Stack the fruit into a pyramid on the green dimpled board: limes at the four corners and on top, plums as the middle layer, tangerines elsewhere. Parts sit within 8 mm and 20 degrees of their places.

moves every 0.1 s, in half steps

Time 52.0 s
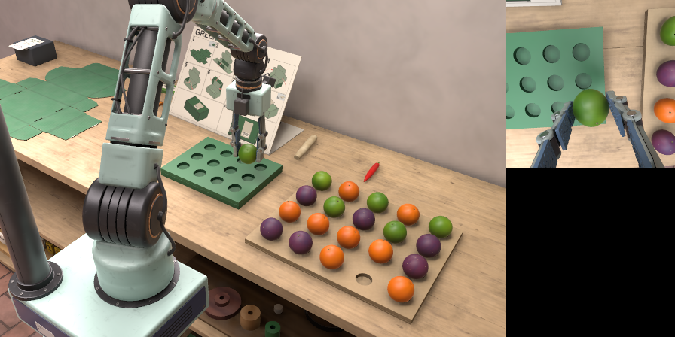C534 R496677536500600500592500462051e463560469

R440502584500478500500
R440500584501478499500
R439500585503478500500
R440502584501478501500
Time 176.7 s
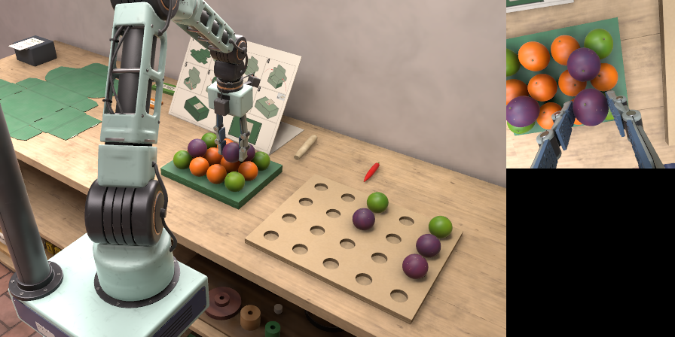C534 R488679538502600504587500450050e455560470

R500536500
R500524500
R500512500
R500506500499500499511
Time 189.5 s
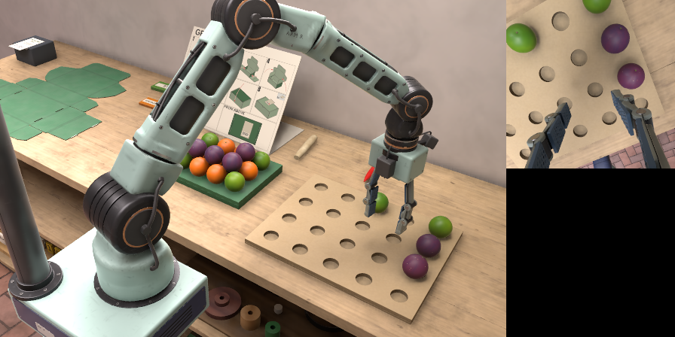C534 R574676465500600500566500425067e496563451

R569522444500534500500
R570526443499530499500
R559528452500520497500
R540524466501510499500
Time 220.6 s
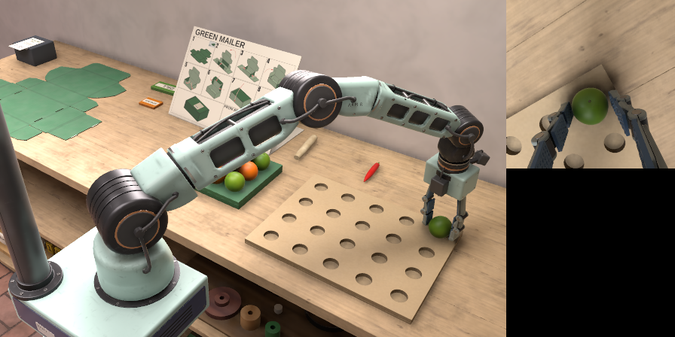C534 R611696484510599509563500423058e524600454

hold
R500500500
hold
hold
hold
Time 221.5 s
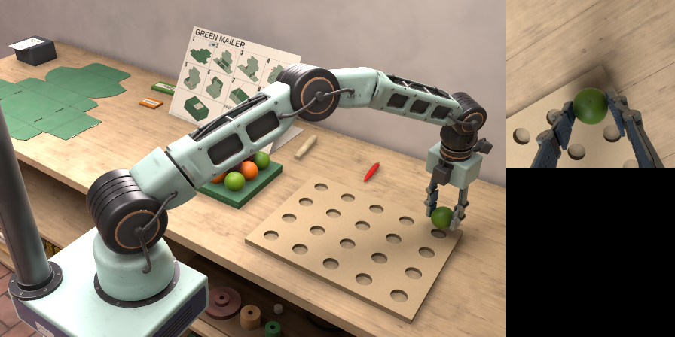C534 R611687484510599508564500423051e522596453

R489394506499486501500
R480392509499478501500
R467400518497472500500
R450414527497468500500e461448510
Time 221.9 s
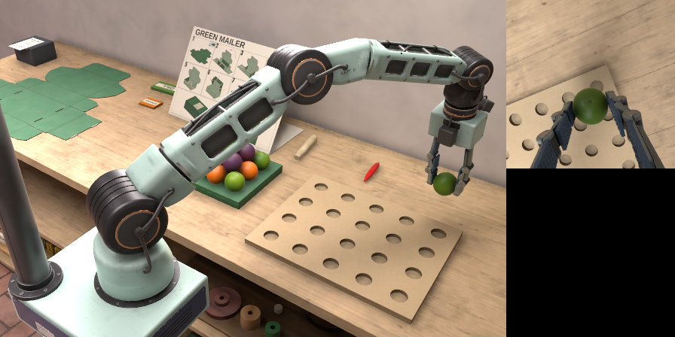C534 R607664486509599508575499434051e517586452

R430434539497466500500
R416456545497466500500
R407480549496464502500
R402494551496464502500
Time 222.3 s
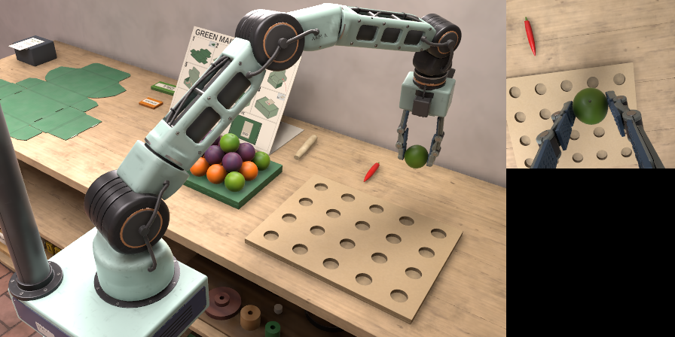C534 R589653495507599508590497456051e504572455

R402500551496464502500
R404498550497466500500
R404500550499466501500
R404500550497464503500
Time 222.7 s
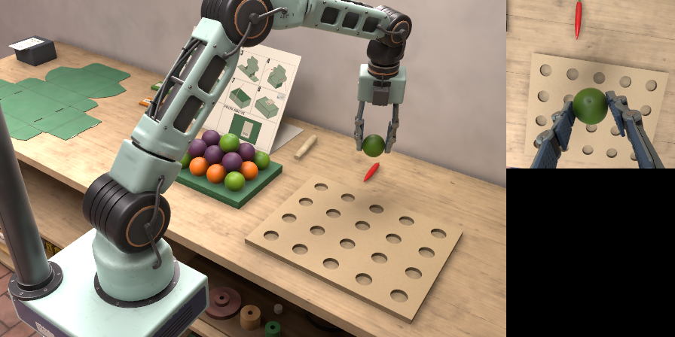C534 R568653507505600508598496482051e492563456

R402500551496464502500
R405500551497466500500
R405498551497466500500
R404498550496466502500
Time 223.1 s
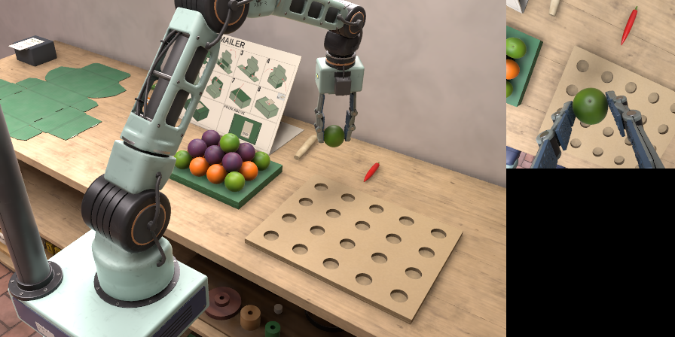C534 R546653518504600506599496510051e482558456

R402500551497464503500
R405500551499464501500
R404500550497466500500
R402500551497466500500
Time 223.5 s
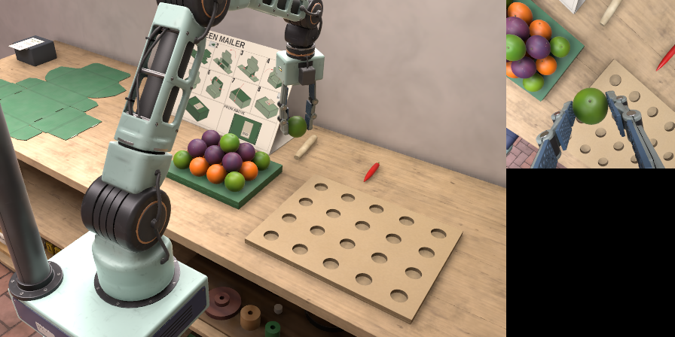C534 R525653529502600504593497536051e475556458

R402500551497464503500e468502519
R404500550497464503500
R405502551497466500500
R407506549497466500500
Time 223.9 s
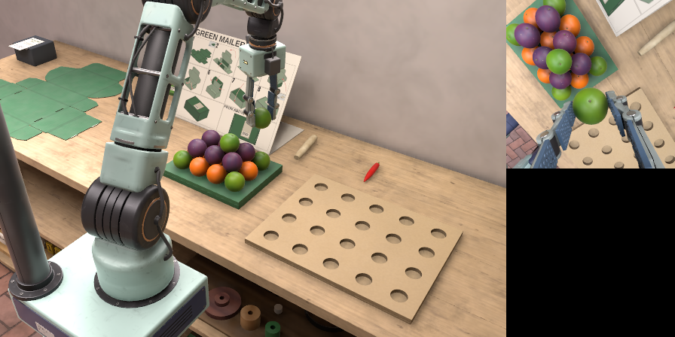C534 R504654541500600502580498560051e469557463

R404514550497466500500
R407522549499466501500
R412536546499472501500
R422544542500478500500
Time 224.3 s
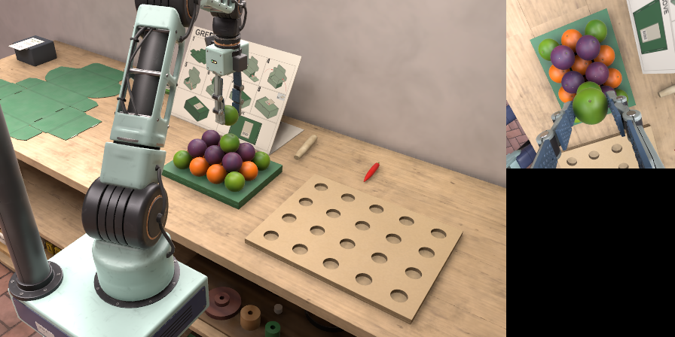C534 R483659552500600500563500578051e464562470

R440542531500486500500
R460534520501494501500
R480518509501498501500
hold
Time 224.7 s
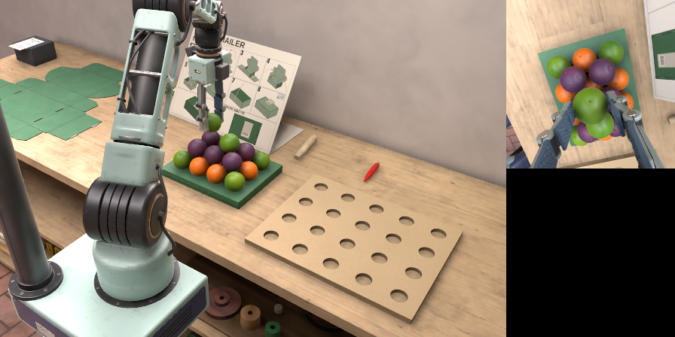C534 R473666556500600500557500582051e461565475

R500498500
hold
R501502501
R501514501
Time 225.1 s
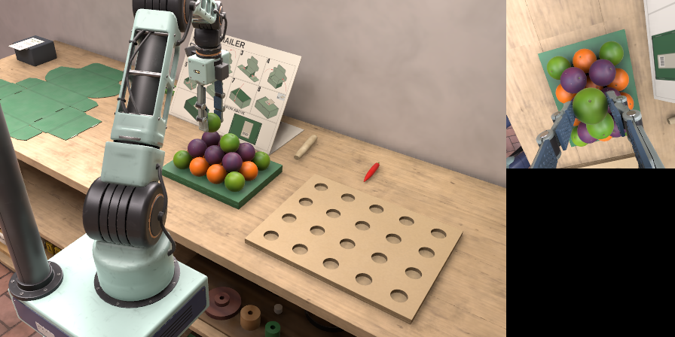C534 R473666557500600500557500582051e461565475

R503528503
R501538501
R501540501
R500532500
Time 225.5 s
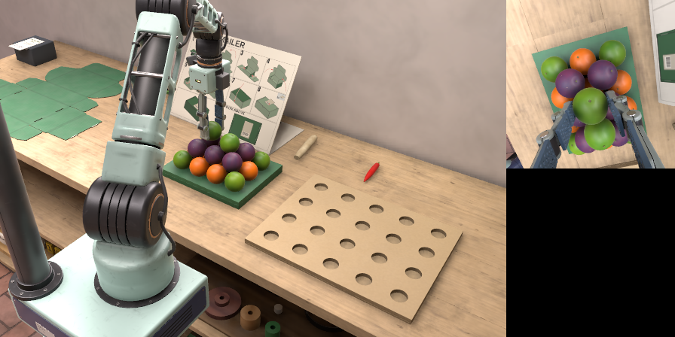C534 R474674557500600500557500582051e462568478

R500522500
R500512500
R500506500499498499511
hold
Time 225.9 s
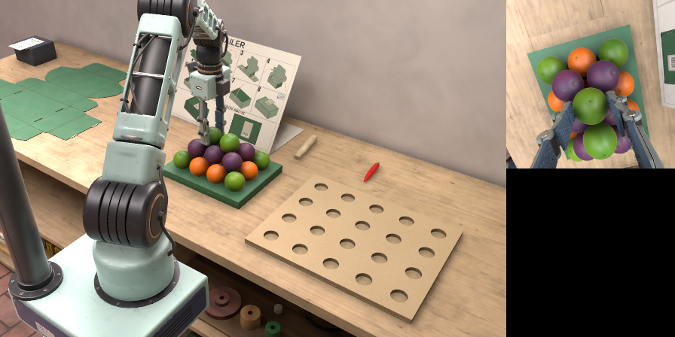C534 R474677557500600499557500582051e462569479

R500500500500500500500
hold
hold
hold
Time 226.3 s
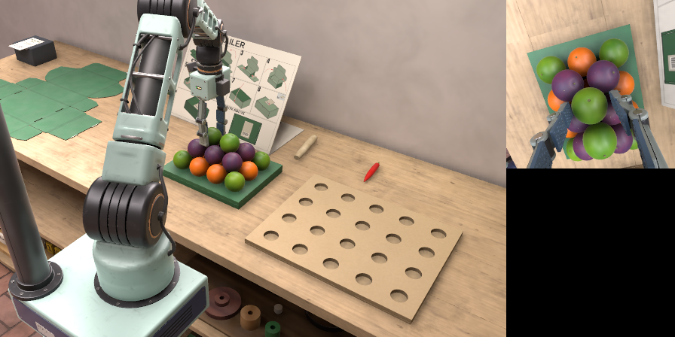C534 R474677557500600499557500582062e462569479

R500478500
R503454497
R514440485
R529436472
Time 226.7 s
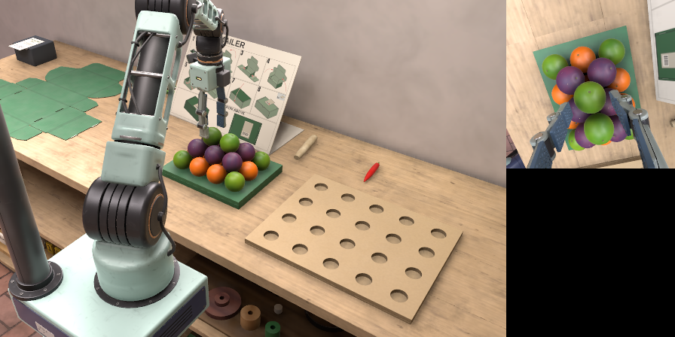C534 R475669556500600500557500582062e462566476

R547436456
R561440444500500500528
R566446439
R568450440
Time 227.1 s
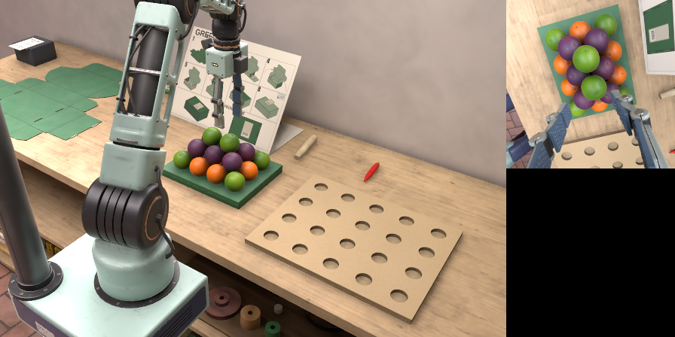C534 R487656544500600500557500582069e465557464

R565454440
R563456442
R551464452
R537476466
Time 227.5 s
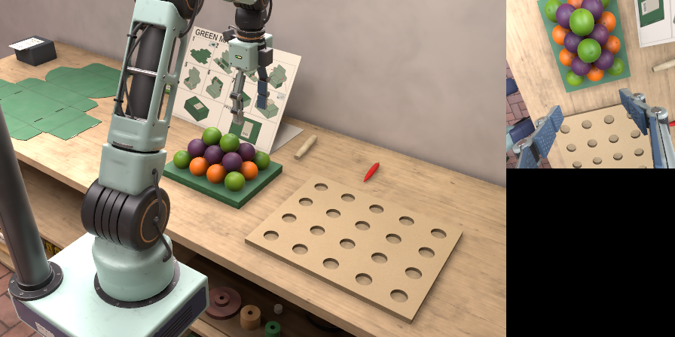C534 R500646532500600500557500582090e468552454

R519488482
hold
hold
hold
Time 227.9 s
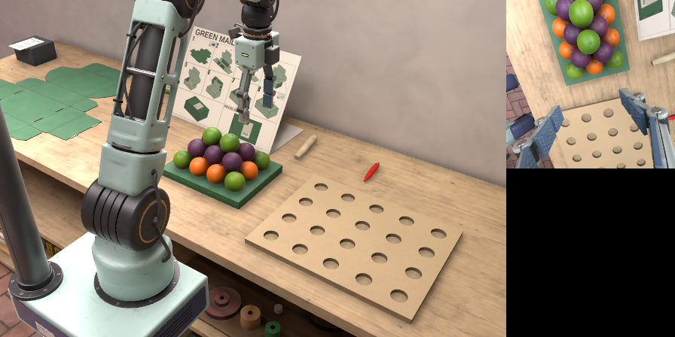C534 R503645530500600500557500582090e468551453

hold
hold
hold
hold
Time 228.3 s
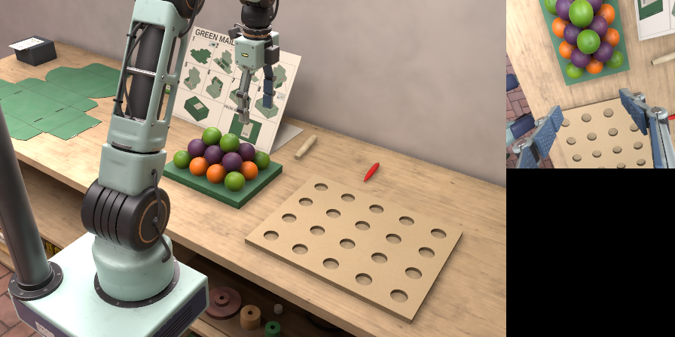C534 R503645530500600499557500582090e468551453

hold
hold
hold
hold
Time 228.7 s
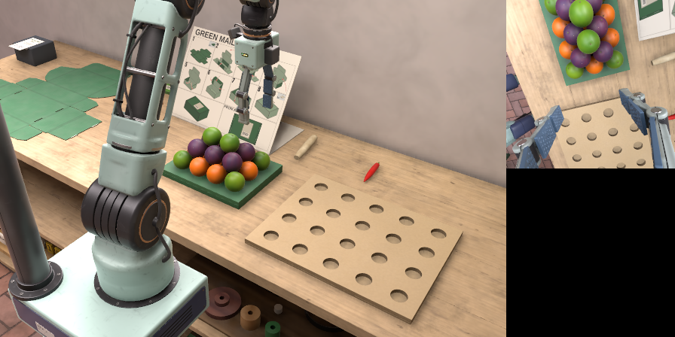C534 R503645530500600499557500582090e468551453

done
